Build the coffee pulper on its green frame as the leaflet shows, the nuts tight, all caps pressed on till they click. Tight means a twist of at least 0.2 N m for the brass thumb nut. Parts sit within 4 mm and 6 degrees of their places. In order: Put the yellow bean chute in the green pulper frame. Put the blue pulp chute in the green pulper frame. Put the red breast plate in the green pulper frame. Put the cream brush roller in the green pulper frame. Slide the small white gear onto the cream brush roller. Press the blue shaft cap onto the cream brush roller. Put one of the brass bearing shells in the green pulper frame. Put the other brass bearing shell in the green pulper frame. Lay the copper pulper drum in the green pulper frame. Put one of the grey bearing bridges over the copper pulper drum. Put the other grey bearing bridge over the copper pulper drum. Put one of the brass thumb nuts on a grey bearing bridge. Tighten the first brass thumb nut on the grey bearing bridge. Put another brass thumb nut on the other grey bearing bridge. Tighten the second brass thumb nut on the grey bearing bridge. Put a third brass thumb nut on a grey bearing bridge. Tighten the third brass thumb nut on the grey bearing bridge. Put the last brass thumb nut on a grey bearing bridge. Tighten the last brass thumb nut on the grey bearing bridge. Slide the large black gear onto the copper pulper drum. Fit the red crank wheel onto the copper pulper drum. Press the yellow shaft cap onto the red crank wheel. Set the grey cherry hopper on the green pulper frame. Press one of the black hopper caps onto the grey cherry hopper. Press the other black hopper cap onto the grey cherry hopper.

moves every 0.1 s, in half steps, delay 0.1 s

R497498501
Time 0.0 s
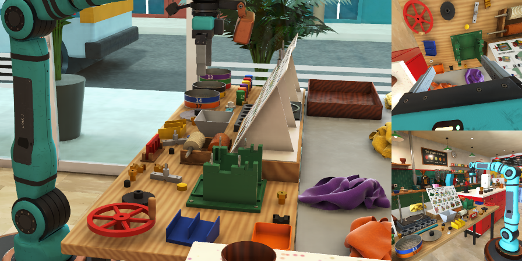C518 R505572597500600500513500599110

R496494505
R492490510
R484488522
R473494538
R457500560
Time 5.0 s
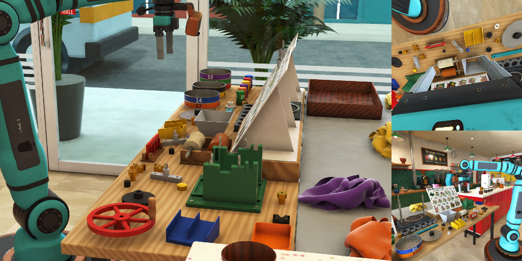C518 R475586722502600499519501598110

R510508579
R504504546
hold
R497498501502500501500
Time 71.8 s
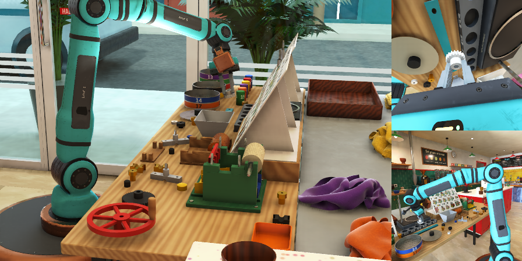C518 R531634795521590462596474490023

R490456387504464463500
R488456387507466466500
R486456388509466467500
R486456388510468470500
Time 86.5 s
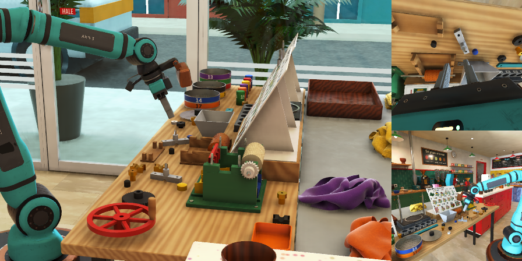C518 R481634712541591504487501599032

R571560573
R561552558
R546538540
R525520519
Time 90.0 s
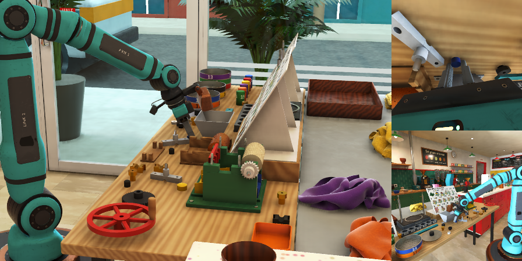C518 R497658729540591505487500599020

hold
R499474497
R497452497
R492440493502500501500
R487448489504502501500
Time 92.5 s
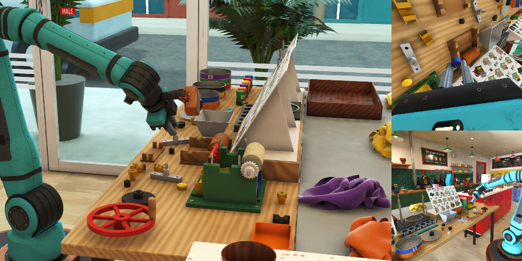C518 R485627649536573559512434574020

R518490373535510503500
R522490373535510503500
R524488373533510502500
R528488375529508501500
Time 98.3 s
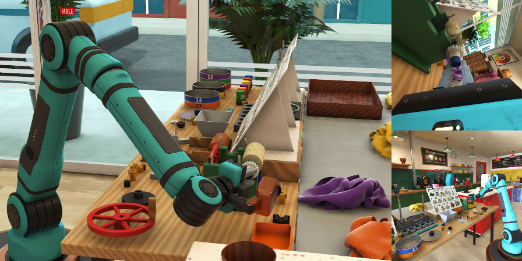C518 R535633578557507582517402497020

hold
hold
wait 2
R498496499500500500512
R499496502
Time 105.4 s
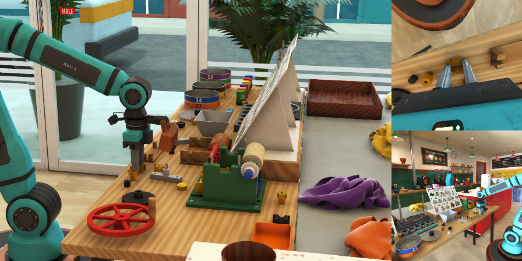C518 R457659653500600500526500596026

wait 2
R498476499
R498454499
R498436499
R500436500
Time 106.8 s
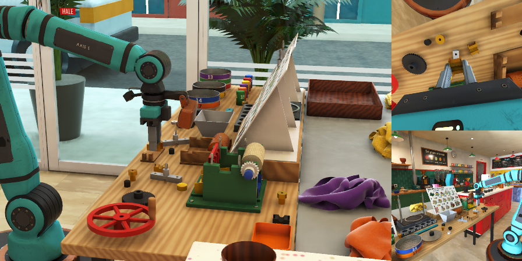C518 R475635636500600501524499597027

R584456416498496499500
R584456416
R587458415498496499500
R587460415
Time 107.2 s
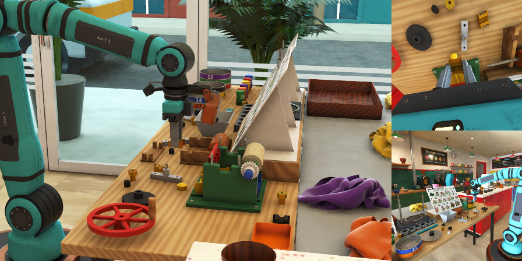C518 R489628622500600501522499597027

R589464415498496499500
R587468415
R589478415500496500500
R584488416
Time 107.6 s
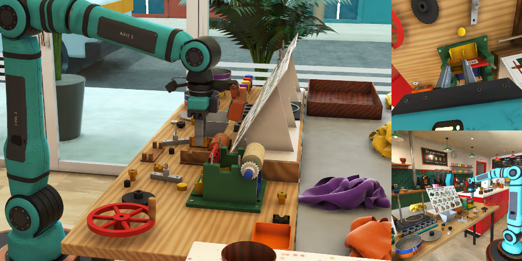C518 R507622604500600500520499598027

R571506431
R553520448
R530536472
R513542487
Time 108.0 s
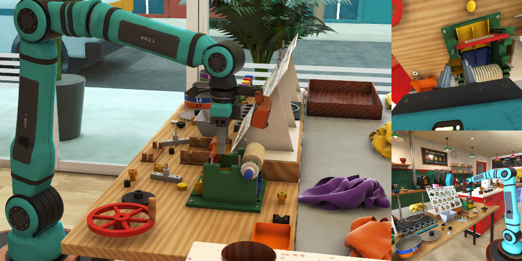C518 R518624594500600501519499598027

R501530498
R497514501
hold
hold
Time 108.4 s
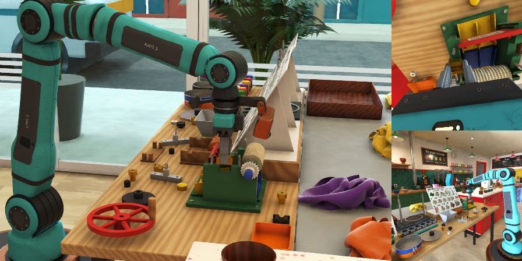C518 R519630593500600500519500598027

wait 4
R499496504
hold
hold
R497496501
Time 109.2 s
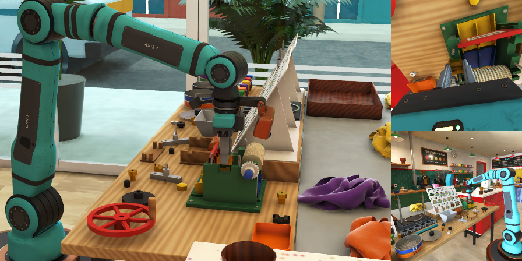C518 R519630593500600500519499598027

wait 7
R499498502498498499500
R501502503
R501510503
R499516502
hold
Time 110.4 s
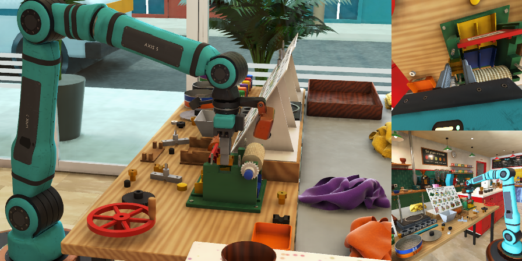C518 R519631593500600500518500598027

hold
hold
R499506502
R499514502
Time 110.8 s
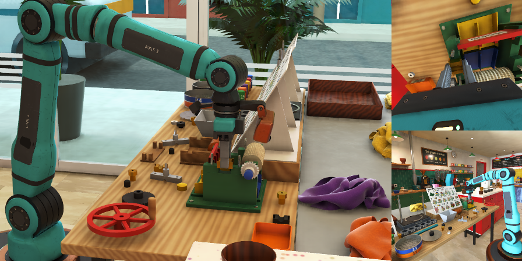C518 R519632593500600500518500598027

R499520502
R497516501
R497508501
R497500501498500499500
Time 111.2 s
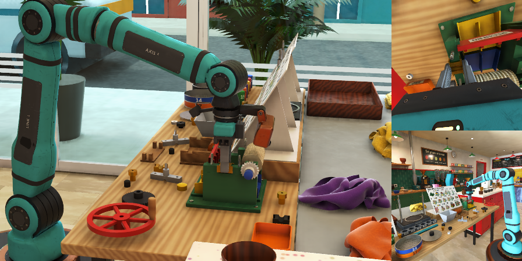C518 R519636593500600500519500598027

R499498502
hold
hold
R497498501500500500510
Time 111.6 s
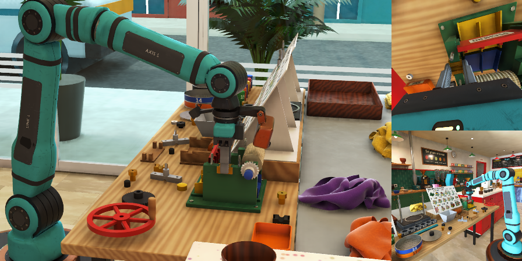C518 R519636593500600499518501598027

R497498501500500500508
hold
R499496502
hold
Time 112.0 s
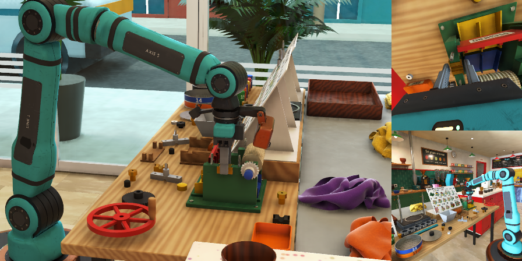C518 R519636593500600499518501598035

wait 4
R497474501
R497450501
R496432505500498500500
R492436510500498500507
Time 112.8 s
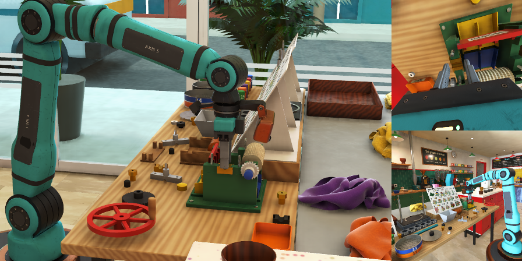C518 R519631593500600499518501598035

R478450529500496500500
R461466550500496500500
R442480576500494500500
R430490593500494500500
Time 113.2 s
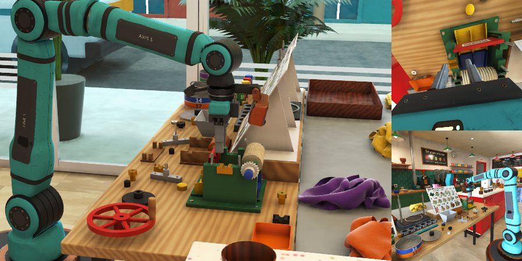C518 R515623599500600499516501599042

R423496601502494501500
R422498605502494501503
R422500605502492501500
R422504605502492501500
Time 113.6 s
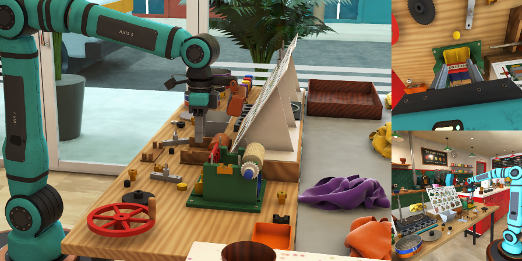C518 R499622620500600499511501599045

R420518602502492501500
R424534597502494501500
R430552593
R434566586
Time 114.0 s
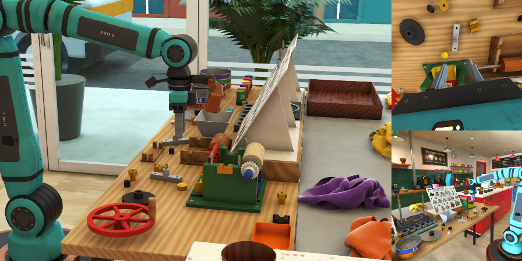C518 R487626636500600499507501600045

R441580578
R446586569
R457580555
R468562540
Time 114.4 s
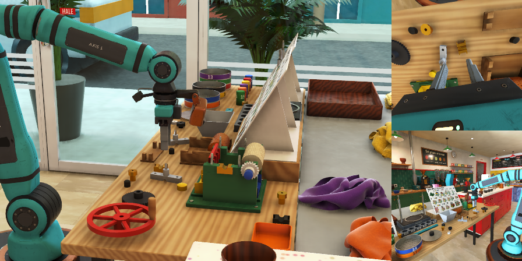C518 R477641649500600500507500600045

R482536522
R491514510
hold
hold
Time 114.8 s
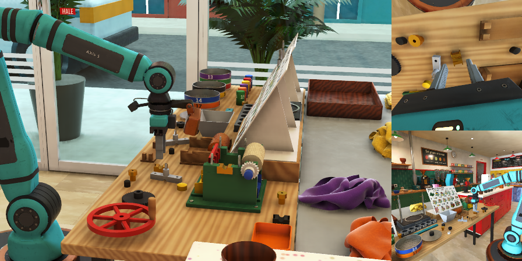C518 R474648653500600500507500600045

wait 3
R500498500
hold
hold
R498498499
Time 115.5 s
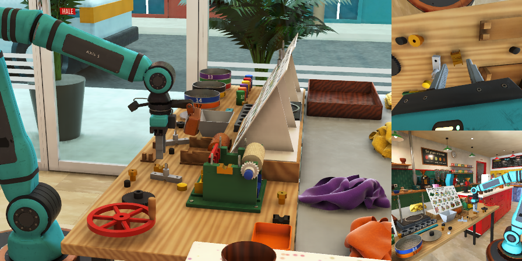C518 R474648653500600500507500600045

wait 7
R498516499500496500500
R500532500498494499500
R499546502
R499544502
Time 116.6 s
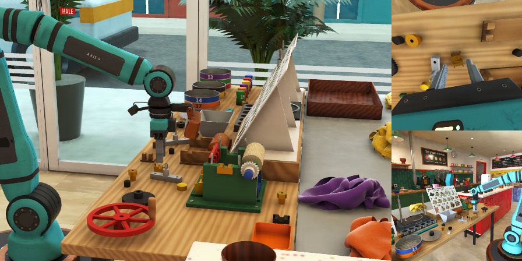C518 R474652653500600500505500600045

R497538501
R498530499
hold
R498506499
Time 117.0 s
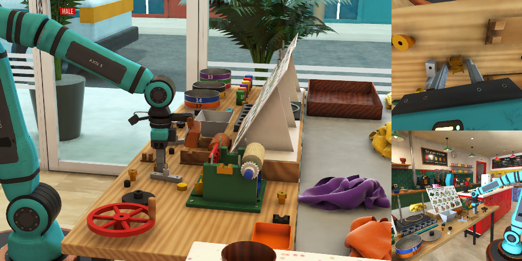C518 R474659653500600499505501600045

hold
R498498499500500500460
R498498499500500500460
R498498499500500500468
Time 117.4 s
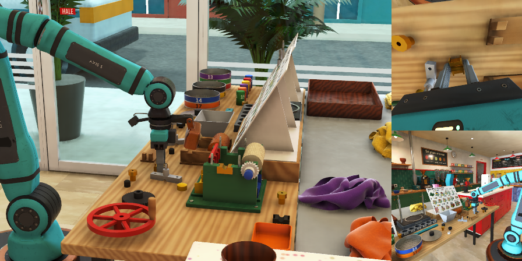C518 R474659653500600499505501600026

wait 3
R498478499
R498456499
R501438498
R504432495
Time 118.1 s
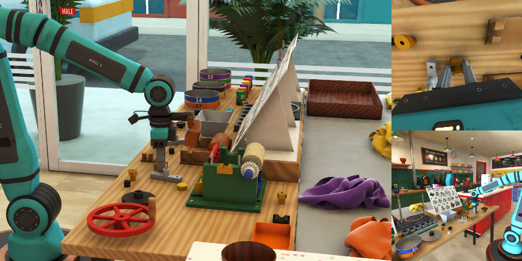C518 R474656653500600499505501600027

R513422485
R523408476500504500500
R531396468
R539390464500506500500
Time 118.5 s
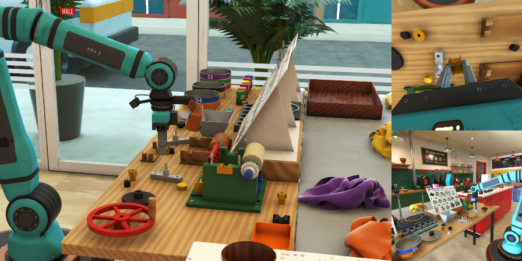C518 R476642651500600500505500600027

R550394462500506500500
R561400461500506500500
R574408461500506500500
R582414461498506499500
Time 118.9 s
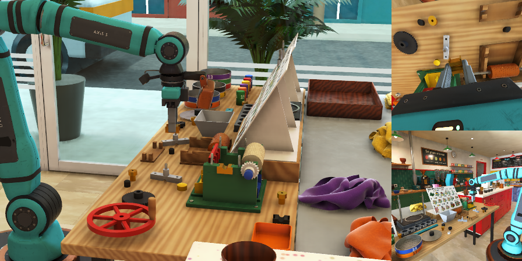C518 R485623644500600500509500600027

R588420461498506499500
R592426463500506500500
R598436463500508500500
R600448463500508500500
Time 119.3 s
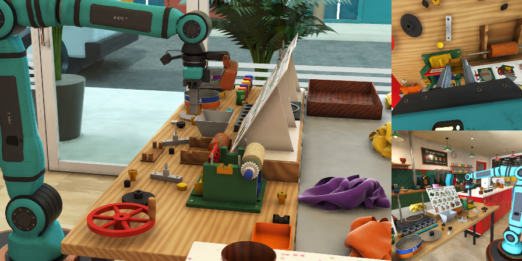C518 R501608637500600500513500599027

R593474465500508500500
R581504470500506500500
R562542476
R548572482
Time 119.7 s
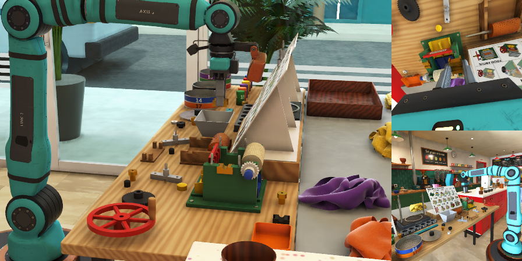C518 R518603631499600500518500598027

R529598488
R516608495
R504596499
R498574499
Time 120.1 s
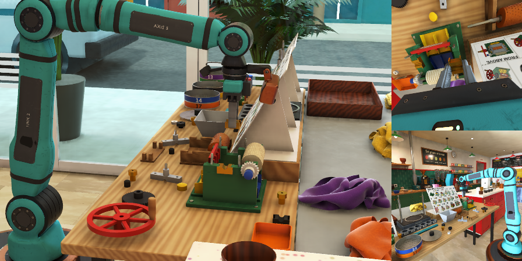C518 R526619628499600500518500598027

R497542501
hold
hold
R498496499
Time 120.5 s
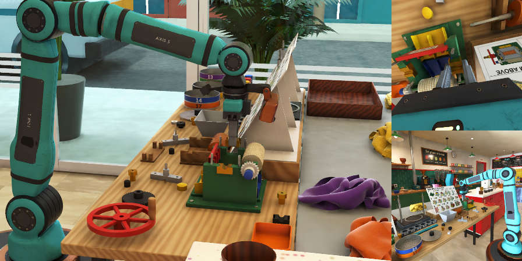C518 R526630628500600500518500598027

hold
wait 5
R497500501
R497502501500502500500
R498510499
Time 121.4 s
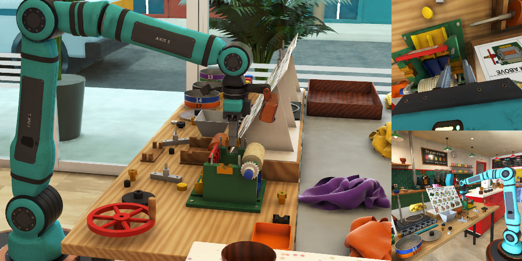C518 R526630628500600500518500598027

R498514499
R498512499
hold
hold
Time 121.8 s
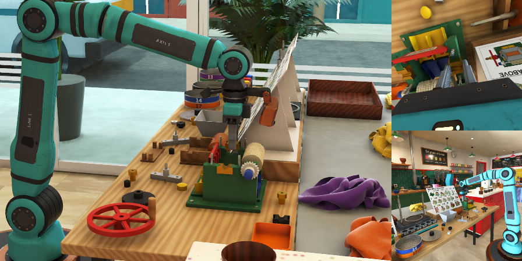C518 R526632628500600500519500598027

hold
R499506502
R499516502
R499520502
R498516499
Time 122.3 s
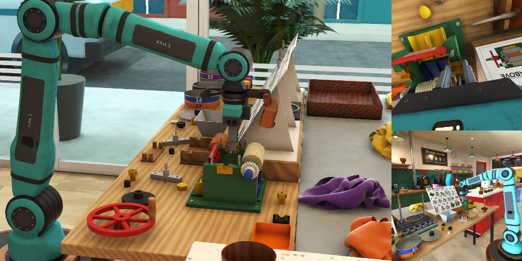C518 R526634628500600500519500598027

R498508499
hold
hold
R497498501500500500510
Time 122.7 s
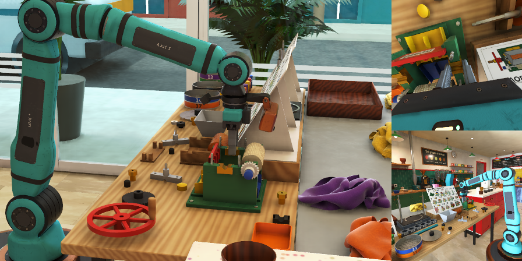C518 R526636628500600500519500598027

R497498501500500500508
hold
hold
hold
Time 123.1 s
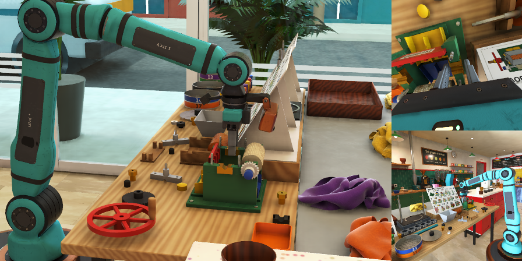C518 R526636628500600500519500598035

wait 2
R500476500500504500500
R498456499500508500500
R497448497500516500500
R490458491500522500503
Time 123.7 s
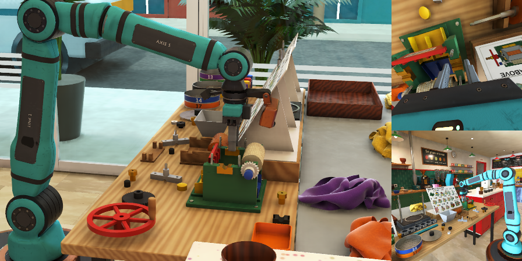C518 R526631628500600500522500598035

R482460477500528500500
R473454466500532500514
R473458468500546500500
R478468476500562500513
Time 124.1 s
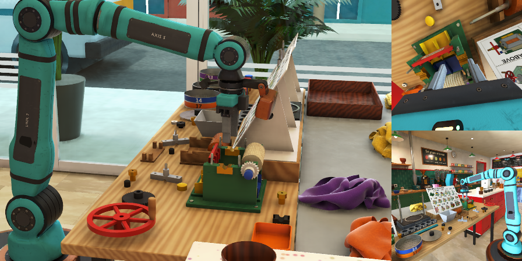C518 R523624623500600500539500592052

R485478481500574500500
R485478481500578500514
R483476480500580500500
R483474480498580499514
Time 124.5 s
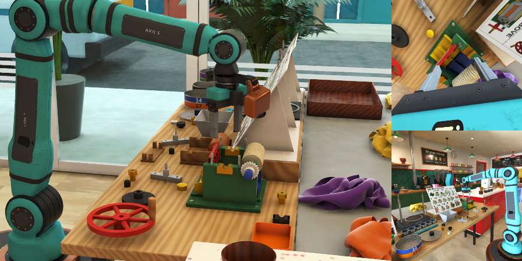C518 R520620619500600501576500565079

R482474479498578499500
R482474479499578502514
R480472477500578500500
R481472475500578500503
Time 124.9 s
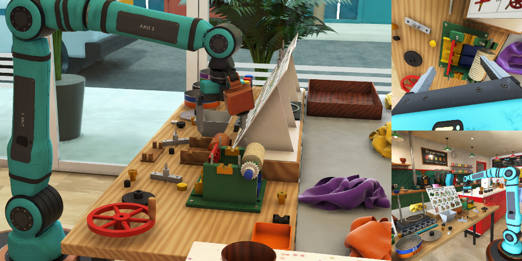C518 R516615615500600500599500513106

R479470474500578500500
R477470474500578500500
R477468474499578502500
R476468471499578502500
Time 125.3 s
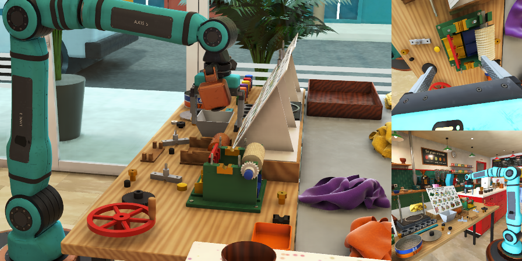C518 R513610611501600500595500470109

R476466469500578500500
R476468471500576500500
R479470474500566500500
R483476480500552500500
